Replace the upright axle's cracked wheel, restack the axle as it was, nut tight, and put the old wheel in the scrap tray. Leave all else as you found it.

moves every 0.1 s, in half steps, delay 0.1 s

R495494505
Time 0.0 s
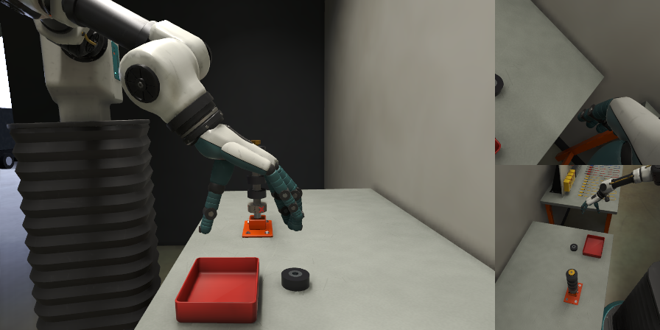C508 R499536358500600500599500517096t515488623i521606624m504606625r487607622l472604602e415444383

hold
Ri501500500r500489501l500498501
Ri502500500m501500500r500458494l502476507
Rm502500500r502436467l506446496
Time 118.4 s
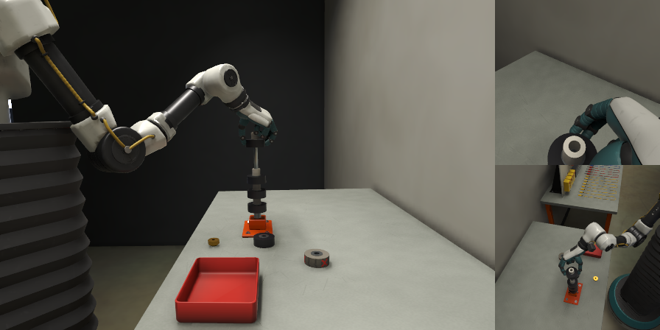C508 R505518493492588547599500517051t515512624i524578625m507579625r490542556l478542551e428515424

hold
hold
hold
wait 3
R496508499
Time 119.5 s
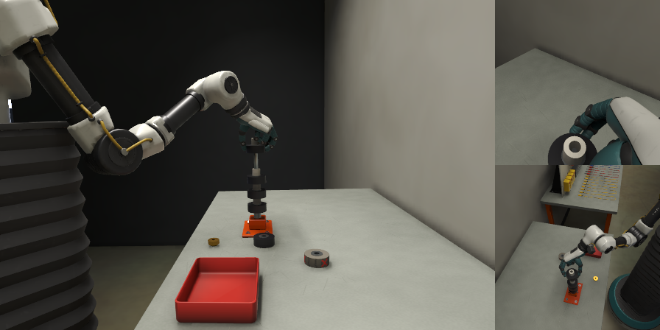C508 R505523493492588547599500517051t515512624i524578625m507579625r490542556l478542551e427516422

R498548498
R496544499
R496532499t501511500i499494500m500494499
R498516500t500504500i500498500m500498500
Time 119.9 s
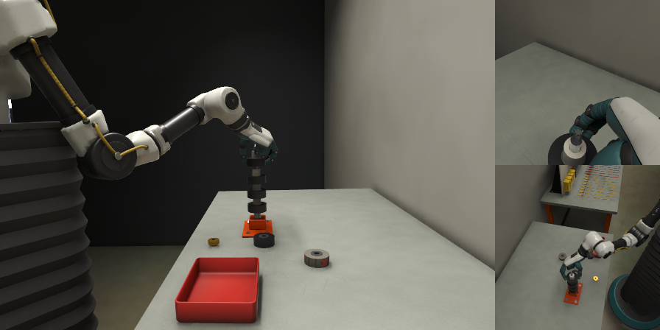C508 R505533493491588547599500517051t515512624i524578625m507579625r490542556l478542551e425518420

Rt500499500i500501500m500501500
Rt500497500i500503500m500503500
Rt500495500i500505500m500505500
Rt500490500i500512500m500512500r500500503l500499504
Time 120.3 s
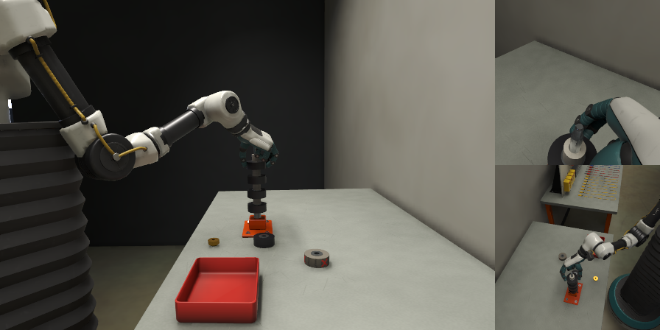C508 R506534493492588547599500517056t515509624i524580625m507581626r490542556l478542551e424518420

Rt500493500i500510500m500509500r500499504l500499503
Rt500497500r500498507l501498506
R496496499r500499504l500500503
Rr500500504l500500503
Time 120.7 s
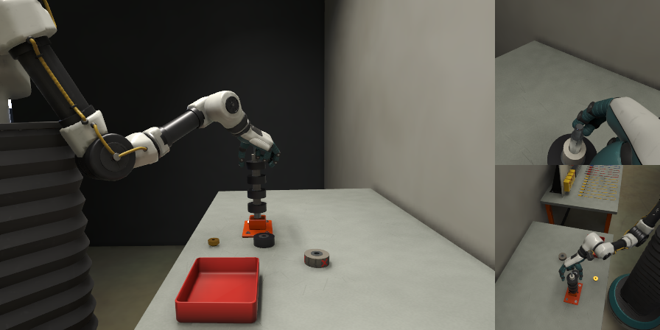C508 R506534493492588547599500517074t515502624i524591625m507591626r490541561l479540556e424518420

Rr500500502l500500502
Rr500499503
Rr500500502
Rr500500502l500500501
R498496492
R502494479
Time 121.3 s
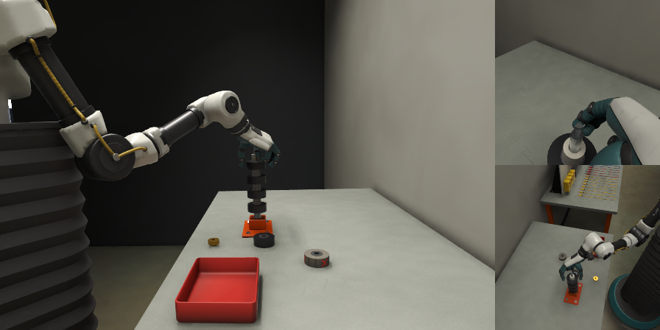C508 R505534492492588547599500517073t515503624i524591625m507591626r490541566l478540558e424518420

R505494456l501499501
R509494433
R510504418
R509520414
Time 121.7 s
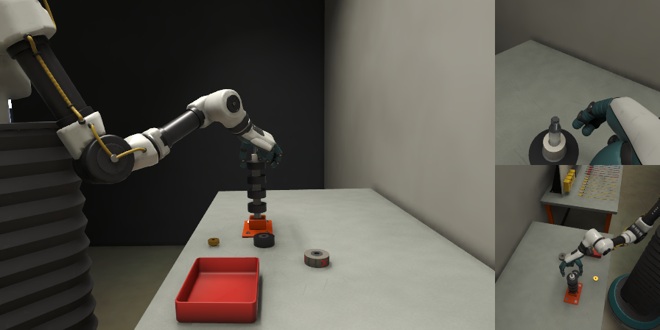C508 R507534485492588547599500517073t515503624i524591625m507591626r490540566l479539560e426519411

R506544421502500500500
R503568434
R501584443502500500500
R501588447502500500500
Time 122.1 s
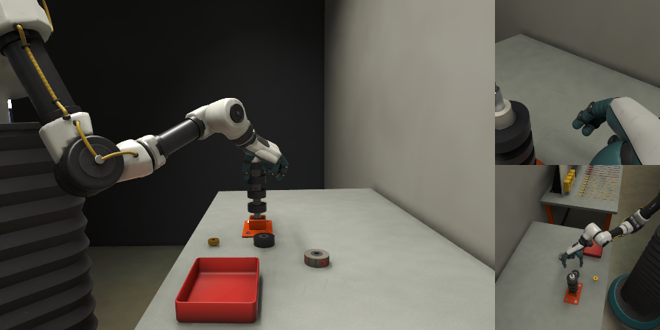C508 R509542469492587548599500517073t515503624i524591625m507591626r490540566l479539560e428520392

R500588449502500500500
R501582457
R500570469502500500500
R499550484
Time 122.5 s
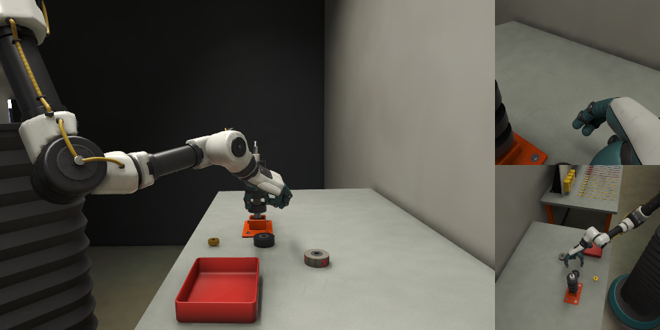C508 R509560459491587549599500517073t515503624i524591625m507591626r490540566l479539560e425520383

R497532495
R498512500
hold
hold
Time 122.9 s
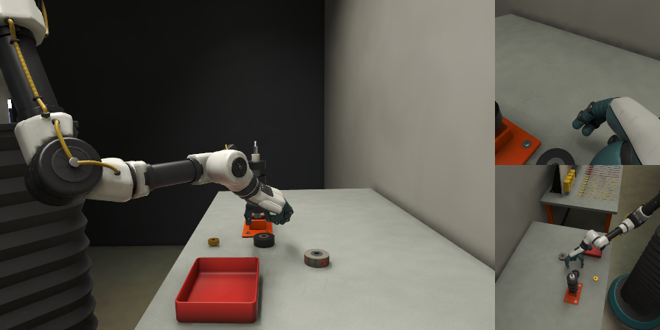C508 R509567457492586550598500517073t515503624i524591625m507591626r490540566l479539560e423520382

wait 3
R500498502
hold
R498498502
hold
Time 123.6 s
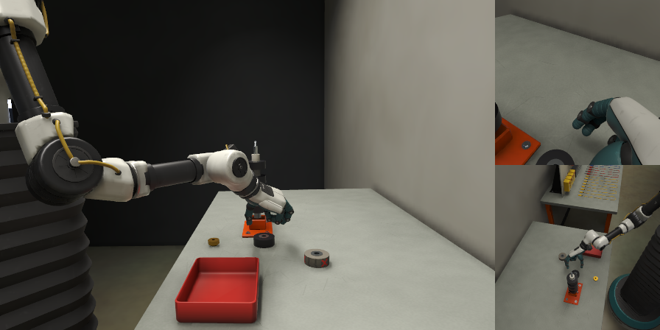C508 R510567457492587549599500517073t515503624i524591625m507591626r490540566l479539560e424520383

hold
R495512513
R493528524
R491546528
R495554524
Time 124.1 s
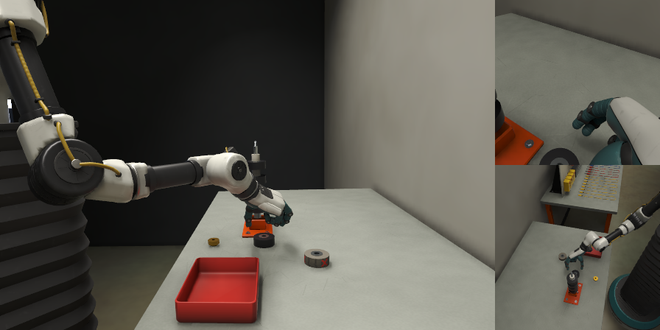C508 R509570459492586550599500517073t515503624i524591625m507591626r490540566l479539560e423521386

R495554515
R497544507
R498526500
hold
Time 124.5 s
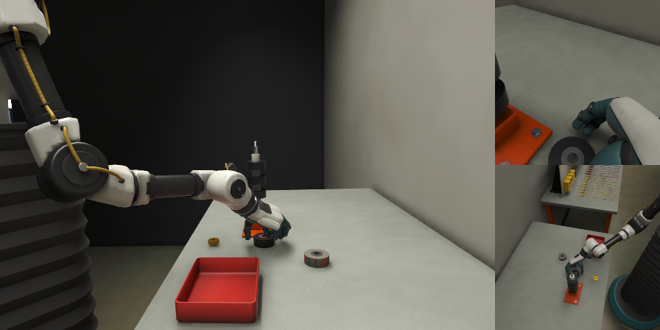C508 R509580463491586549598500517073t515503624i524591625m507591626r490540566l479539560e422522392

hold
Rt500506500i500494500m500494500
Rt500512500i500488500m500488500
Rt500512500i500488500m500488500
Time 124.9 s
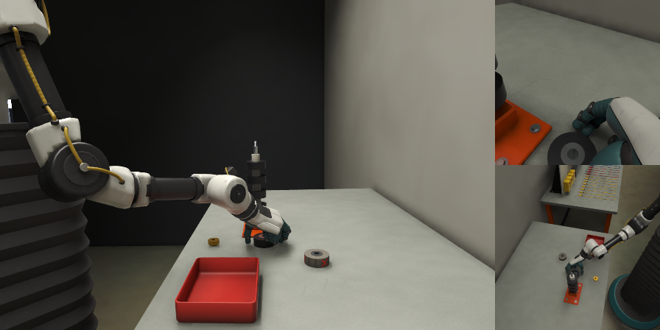C508 R508582463492586549599500517071t515504624i524590625m507590626r490540566l479539560e422522393

Rt500502500i499499500m500499500
Rt501506500i499499500m500498499r500500498l500500499
Rt501512499i499496500m500496499r500500497l500500497
Rt501515498i500493499m499493498
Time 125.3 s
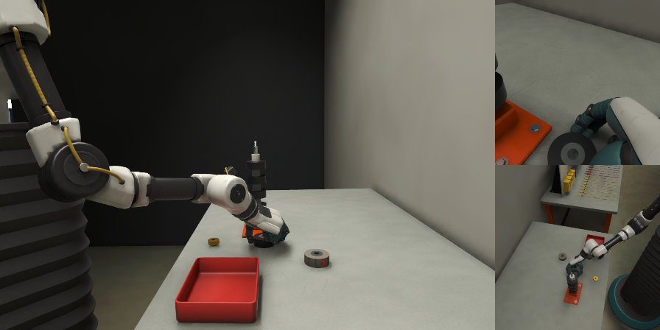C508 R508582463492587549599500517056t515512624i523582626m507582626r490540566l479539560e422522393

Rr500500497l501500497
Rt501514498i500491499m500491498r500500497l501501497
Rm500491499
Rr500500497l500500498
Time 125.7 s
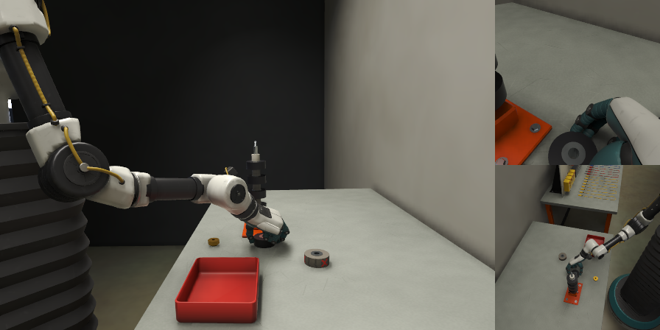C508 R508582463492587549599500517052t515514624i524580625m506581625r490540562l479540555e422522393

Rt500514498r500500497l500500498
R498486500
R498470500i499493499r500501497l500501498
R500446500
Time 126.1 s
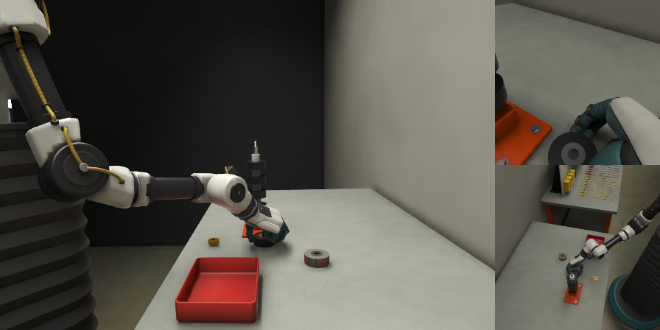C508 R508581463492586550599500517051t515513624i524580625m506580625r491540559l479540553e421522393

R498420502
R499398504m500493499r499501499l500501499
R498386509
R496386511
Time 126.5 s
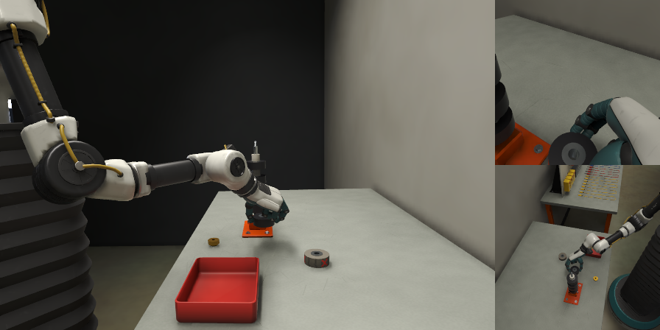C508 R509565463492587549599499517052t514513624i524580625m506580625r490542557l479541551e422521388

R495382517t502515498r500501499
R496384519
R498384521
R498384521
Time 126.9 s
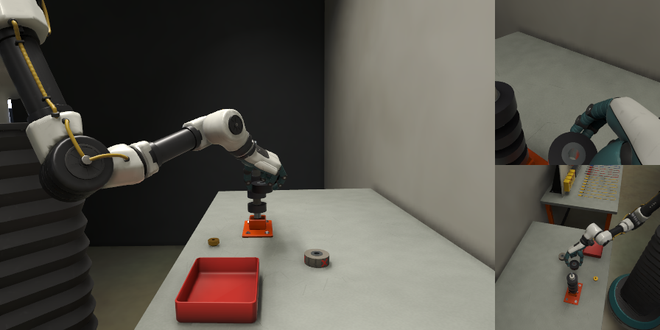C508 R508543466492587549599499517051t515514624i524580625m506580625r490542556l478541551e426520386

R496382521
R496384521
R495390526
R493406538
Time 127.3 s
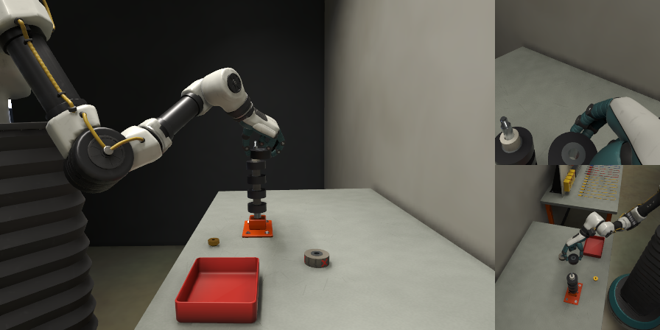C508 R508521470492587549599499517051t515514624i524580625m506580625r490542556l478541551e434517391

R493430555
R490460571
R489484586
R488500582
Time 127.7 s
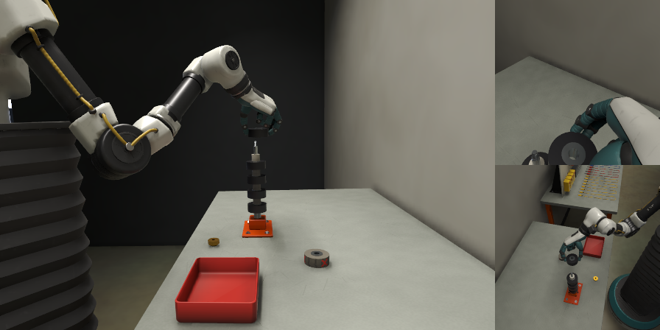C508 R507509481492586550599500517051t515514624i524580625m506580625r490542556l478541551e436515408

R490504563
R493502536
R495498515
hold
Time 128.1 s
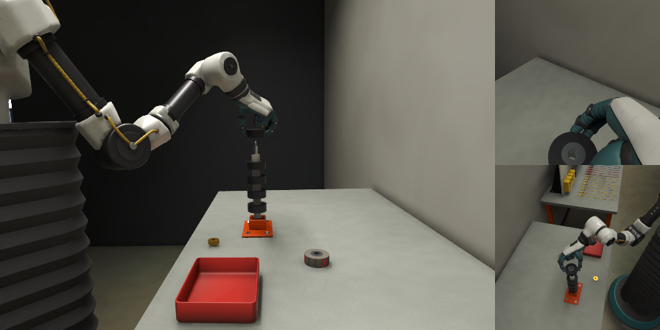C508 R505510492491587549598500517051t515514624i524580625m506580625r490542556l478541551e431514424

hold
hold
Rt500515498m500492498
hold
hold
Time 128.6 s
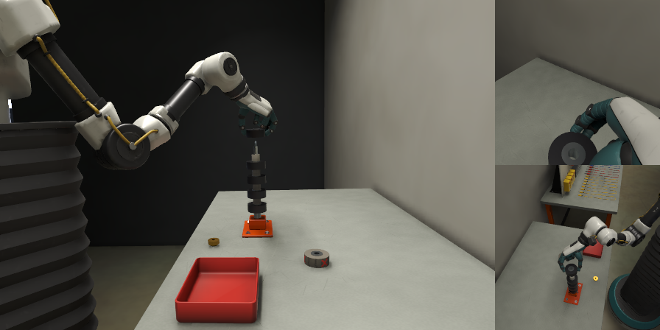C508 R505510492492587549599500517051t515514624i524580625m507580625r490542556l478541551e431514424

R496496499
hold
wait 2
R496506503496500501500
R495516505494500499500
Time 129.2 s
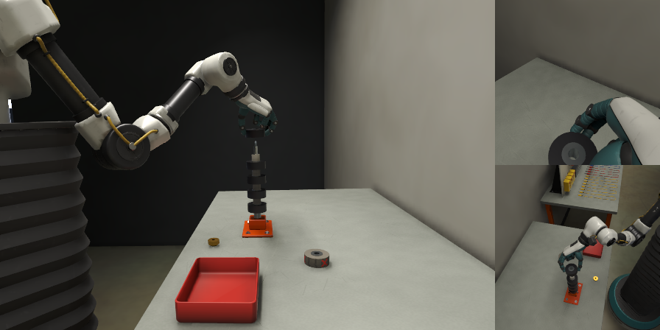C508 R505510492492587549599500517051t515514624i524580625m507580625r490542556l478541551e431514424

R495526503
R496528501
R498522498
R498516498
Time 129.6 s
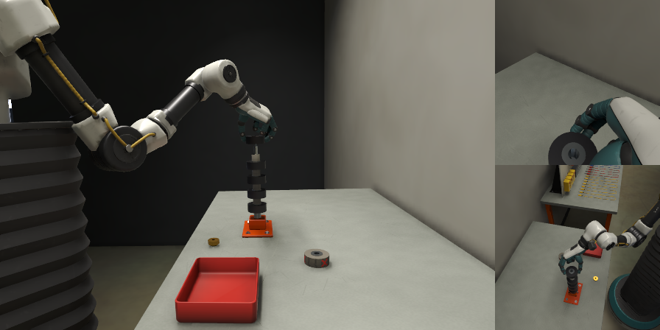C508 R505516493492588547599500517051t515514624i524580625m507580625r490542556l478541551e429515425

hold
R496500501
hold
hold
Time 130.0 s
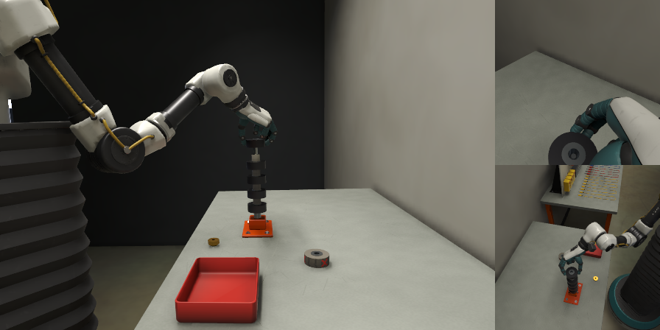C508 R505518493492588547599500517051t515514624i524580625m507580625r490542556l478541551e428515424

hold
R496508501
R496520501
R496526499
R496522501t501511499i499495500m500494499
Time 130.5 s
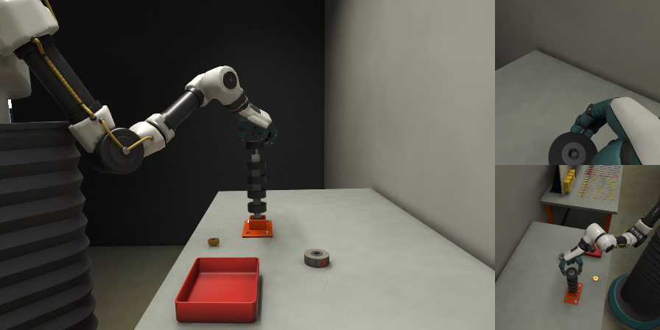C508 R505520493492588547599500517051t514514624i524580625m507580625r490542556l478541551e427516423

R496512501t500504500i500498500m500498500
Rt500499500i500501500m500501500
Rt500497500i500503500m500503500
Rt500495500i500505500m500505500
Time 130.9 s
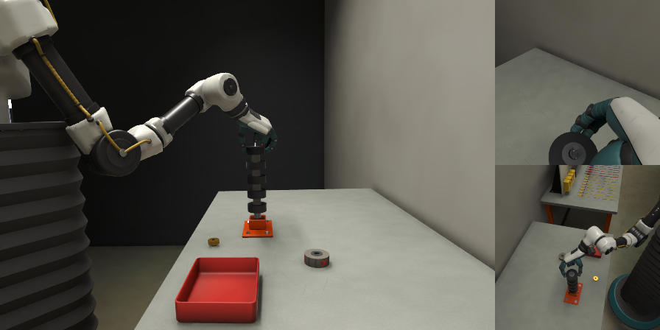C508 R505523493492588547599500517053t514513624i524581625m507582625r490542556l478541551e426517422

R498498500t501489500i500511500m500510500r500500503l500500503
Rt501491500i500508500m500508500r500499504l500499503
Rt501495500i500504500m500504500r500498507l501498506
Rr500499504l500499504
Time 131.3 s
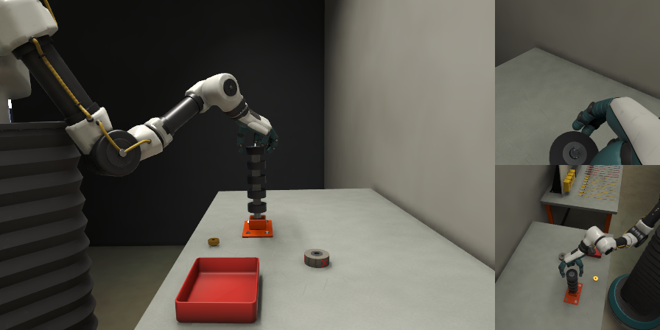C508 R505523493492588547599500517072t515504624i524591625m507591625r490542558l478541553e426517422

Rr500500504l500500503
Rr500500502l500500502
Rr500499503
Rr500500502
Rr500500502l500500501
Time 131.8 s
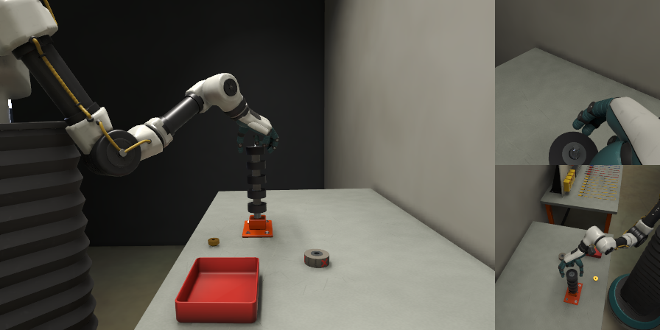C508 R505523493492588547599500517073t515503624i524591625m507591625r490540565l478540558e426517422

hold
hold
R498494482
R503494463
R505494436498500500500l501499501
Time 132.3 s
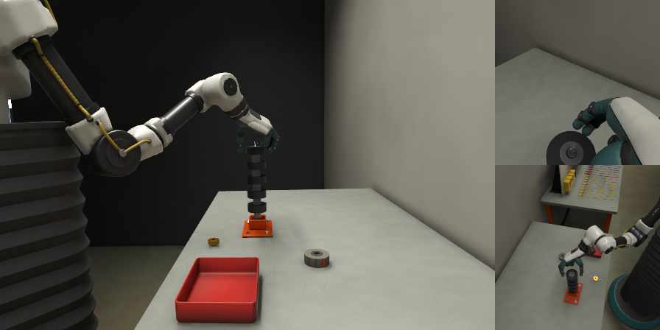C508 R505523491492588547599500517073t515503624i524591625m507591625r490541566l478540559e427517421

R502498420498496500500t500507500i500494500m500494500
R488508419496490499500t500513500i500488500m500488500
R470522431493482497500i500488500m500488500
R447536452489474496500t500502500i500499500m500499500
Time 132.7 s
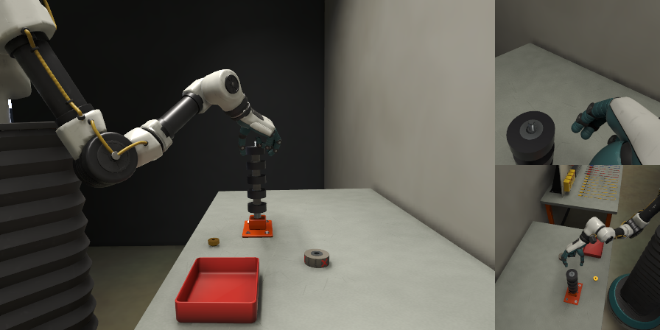C508 R505524476490589545598500521056t515511624i524582625m507583625r490541566l479539560e430519405

R434548467485468497500t500506500i500497500m500498500r500500498l500501498
R427552474485464495500t500503500i500497500m500497500r500500499l500500499
R432550475484464493500
R447542478484464493500t500503500
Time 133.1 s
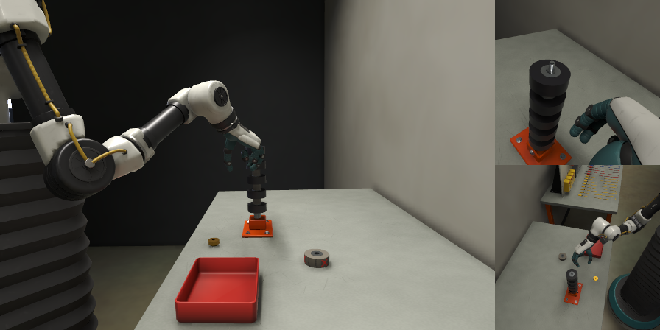C508 R492534468485593533591499542046t515517624i524578625m507578625r490540565l479539559e425521392

R464532483484466491500t500499500r500500501l500500501
R481520488483466489500t499500500
R489514494483466487500t500499500
R487520498483466487500
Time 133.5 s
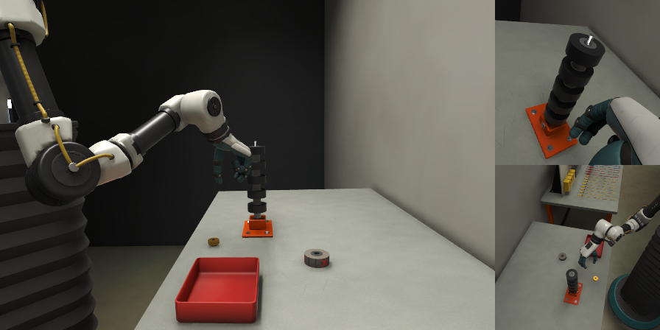C508 R486541464486597519579499562045t515517624i524577625m507577625r490540566l479539560e421522387

R480530502485466487500
R468548504487466486500
R460560506489466486500
R455566507491466487500
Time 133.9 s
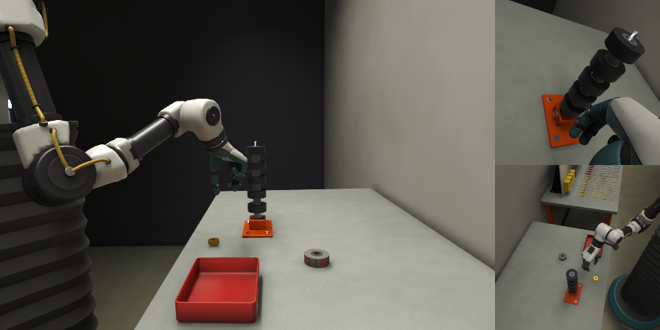C508 R482548464492599507562500578045t515517624i524577625m507577625r490540566l479539560e417523389

R457566509491468487500
R463570508494472489500
R473570506496480493500
R484560503497488496500
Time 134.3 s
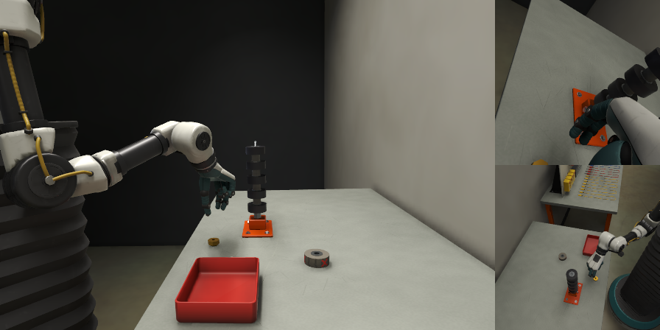C508 R475562465499600501544500590045t515517624i524577625m507577625r490540566l479539560e407525392

R492544502
R498524502
hold
hold
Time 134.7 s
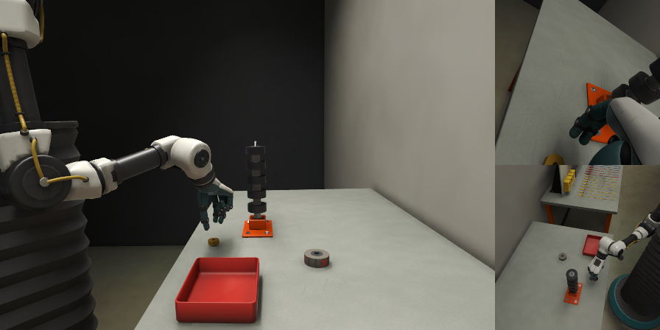C508 R474570465500600500541500591045t515517624i524577625m507577625r490540566l479539560e404526392

R498496500
hold
R498504500
R498518500
R498534500
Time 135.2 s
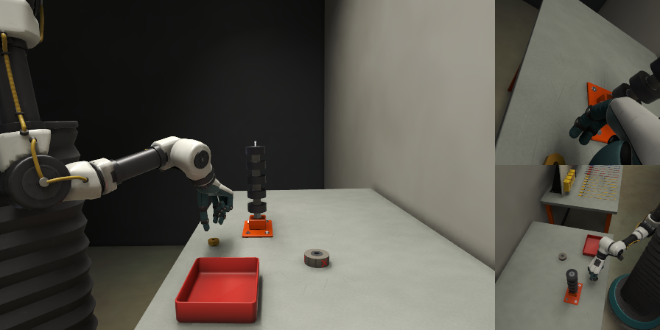C508 R474571465500600500541500591045t515517624i524577625m507577625r490540566l479539560e404526392

R498544500
R498544500
R498538500
R498526500
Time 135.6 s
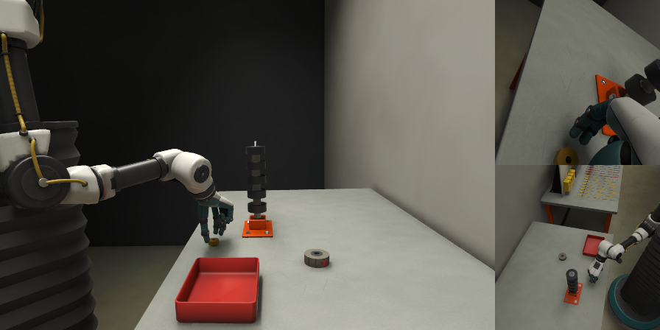C508 R473579465499600500541500591045t515517624i524577625m507577625r490540566l479539560e404526393

hold
hold
hold
Rt500512500i500488500m500488500
hold
